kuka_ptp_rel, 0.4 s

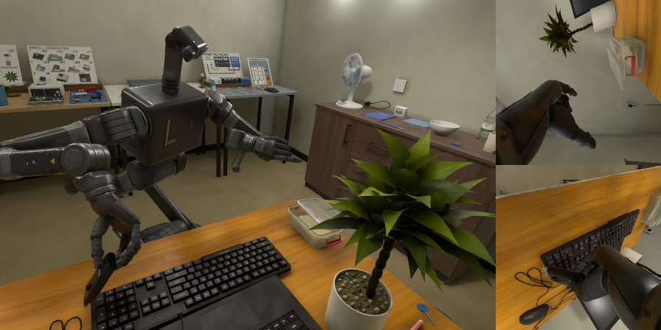R joints 128 103 -104 129 68 -70 -67, 429 -495 102, 51 -68 -53, 34 72 -61, 12, tips 16 32 124, 20 60 126, 4 60 125, -12 59 120, -27 56 110. L joints 65 25 -64 130 -28 -92 -1, 554 102 165, 78 57 -24, -62 70 -35, 66, tips 15 8 124, 16 -102 125, 6 -43 74, -10 -40 66, -21 -39 60. Torso joints 129. Base. Camera 871 -685 535, -48 76 -43, 83 56 6

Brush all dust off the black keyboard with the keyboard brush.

R: PTP_REL {A1 -0.10, A2 0.21, A3 0.13, A4 -0.01, A5 0.08, A6 0.05, A7 -0.23}
R: GRIP(0.0)
R: SET_thumb({thumb_x -1.0, thumb_y 0.3, thumb_z 0.0})
